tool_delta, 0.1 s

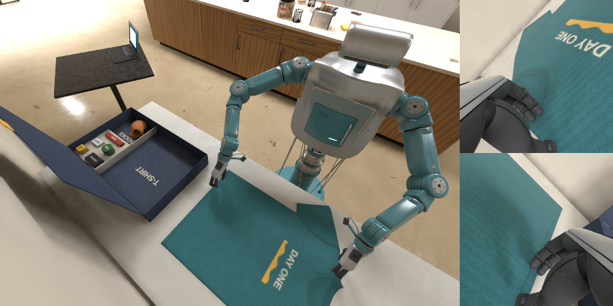R -42 943 562, 0 100 0, -62 0 -79, 40, tips 15 19 124, 21 74 126, 4 74 125. L 453 942 176, 0 100 0, 62 0 79, 40, tips 15 -20 124, 21 -75 126, 4 -75 125. Base. Camera 980, 1 78 62, 100 -1 0

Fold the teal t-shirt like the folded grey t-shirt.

R500500502500500500501t500500500i500500500m500500500 L501500502500500500501t500500500i500500500m500500500
